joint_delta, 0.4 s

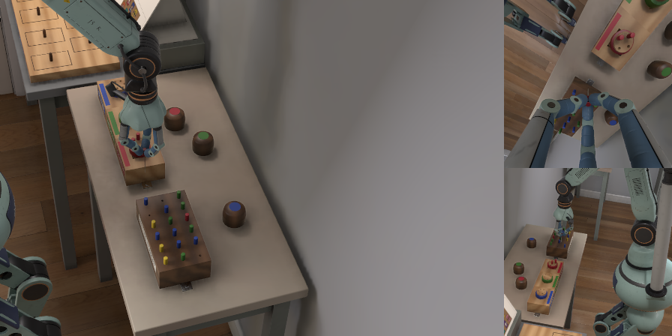R joints 11 8 124 1 41 -15, 356 -71 176, 0 -1 -100, 100 6 0, 4, tips 0 -9 146, 9 5 146, -9 5 146. Torso joints 271. Base. Camera 84 -1274 1427, 28 63 -72, 94 -33 7

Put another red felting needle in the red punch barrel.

R367507488478503672496t500507496i490495494m510495494 B500500500
